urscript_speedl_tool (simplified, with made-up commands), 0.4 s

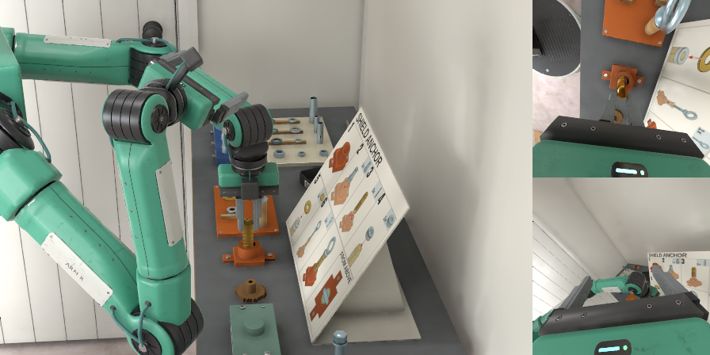R -87 497 1319, 45 7 89, 80 42 -43, 110. L -33 859 1492, -1 100 3, 100 0 9, 18. Camera 951, 0 45 89, 100 0 0

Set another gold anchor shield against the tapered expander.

right: speedl(in_tool([0.000, 0.000, 0.000, 0.00, 0.00, 0.00]), a=5)
right: rq_move(0)
left: speedl(in_tool([0.001, 0.000, 0.013, 0.00, -0.02, 0.00]), a=5)
left: rq_move(221)
